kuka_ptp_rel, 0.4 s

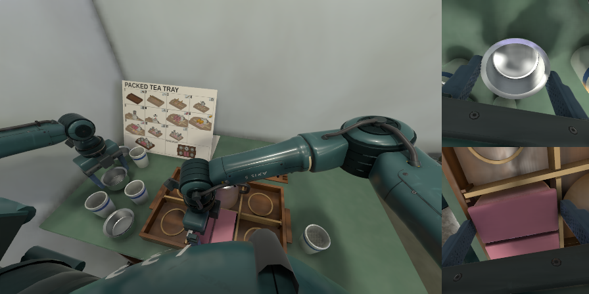R joints 86 -7 -105 102 -97 76 20, 276 108 65, 0 0 -100, 100 0 0, 110. L joints 79 89 -96 107 85 -74 -89, 352 466 69, 0 0 -100, 95 -31 0, 82. Torso joints 375. Base. Camera 110 20 528, 71 17 -69, 24 -97 0

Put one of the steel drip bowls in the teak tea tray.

R: PTP_REL {A1 6.50, A2 4.81, A3 8.38, A4 3.46, A5 7.63, A6 5.43, A7 0.73}
R: GRIP(99.0)
L: PTP_REL {A1 5.25, A2 -0.21, A3 8.71, A4 11.08, A5 4.24, A6 -13.51, A7 10.91}
L: GRIP(78.4)
